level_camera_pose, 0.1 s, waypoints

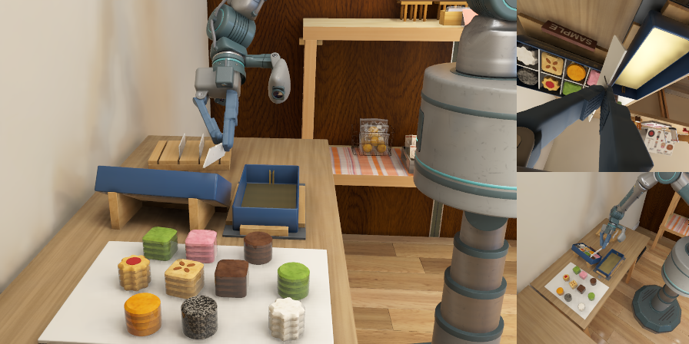R -64 298 945, -4 75 -66, 100 -2 -7, 0. Base. Camera 416, 0 35 94, 100 0 0
R484574486496575434600498493000 B500500500

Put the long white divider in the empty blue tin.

R484574486497576435600498494000 B500499500
